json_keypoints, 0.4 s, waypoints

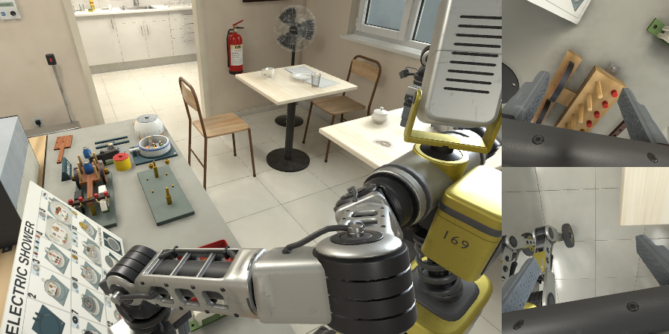R 287 -404 241, 0 0 -100, 0 -100 0, 110. L 145 606 137, 0 0 -100, 13 -99 0, 80. Base. Camera -172 656 697, 67 -51 -54, -61 -79 -1
{"right": {"points": [287.3, -403.8, 361.0, 287.3, -338.7, 241.0, 287.3, -468.7, 240.9]}, "left": {"points": [144.7, 606.1, 256.6, 151.4, 556.5, 136.7, 138.5, 655.5, 136.5]}, "base": [0.0, 0.0, 0.000]}

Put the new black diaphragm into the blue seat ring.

{"right": {"points": [287.9, -403.4, 361.0, 287.8, -338.4, 241.0, 287.9, -468.4, 240.9]}, "left": {"points": [73.3, 681.6, 252.3, 79.9, 632.2, 132.2, 67.0, 731.2, 132.3]}, "base": [-0.6, 0.0, 0.000]}
